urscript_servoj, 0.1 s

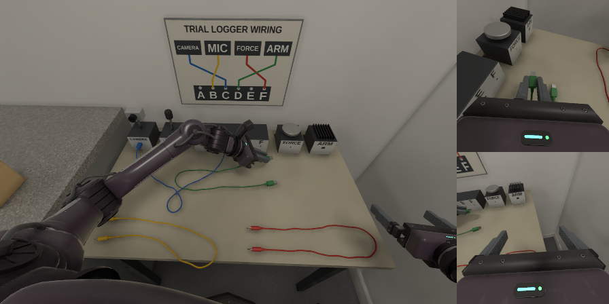R joints -28 24 38 141 -57 -31 -121, 447 -311 160, 86 14 -49, 16 -99 0, 110. L joints 37 34 -39 90 -52 -11 -133, 599 36 79, 42 -71 -57, -86 -51 0, 16. Torso joints 685. Base. Head 17 47. Camera 130 23 596, 65 20 -74, 30 -95 0
servoj([-0.4917, 0.4154, 0.6600, 2.4564, -0.9913, -0.5477, -2.1047]) # right
rq_move(0) # right
servoj([0.6535, 0.5925, -0.6783, 1.5694, -0.9100, -0.1934, -2.3262]) # left
rq_move(218) # left
set_torso([0.685])
set_base([0.000, 0.000, 0.0000])
set_head([0.3036, 0.8234])

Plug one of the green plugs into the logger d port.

servoj([-0.4904, 0.4168, 0.6593, 2.4561, -0.9922, -0.5489, -2.1029]) # right
servoj([0.5540, 0.6112, -0.6328, 1.6874, -0.8145, -0.3493, -2.2468]) # left
rq_move(255) # left
set_base([0.000, 0.000, -0.0002])
set_head([0.3016, 0.8237])
